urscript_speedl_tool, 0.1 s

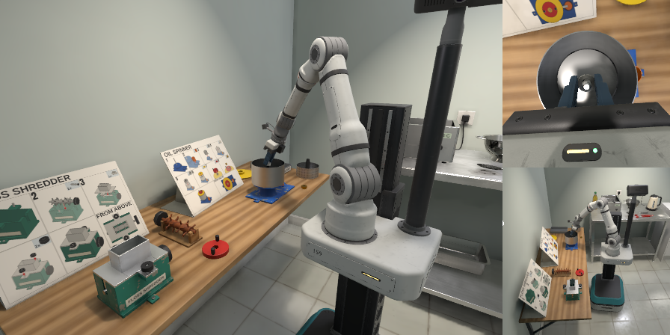R 74 369 1223, -33 91 26, 58 -2 82, 25. Base. Camera 542, 0 31 95, 100 2 0

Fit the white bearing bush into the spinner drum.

speedl(in_tool([-0.068, -0.005, 0.153, 0.00, 0.00, 0.00]), a=5)
rq_move(204)
set_base([0.000, 0.000, 0.00])
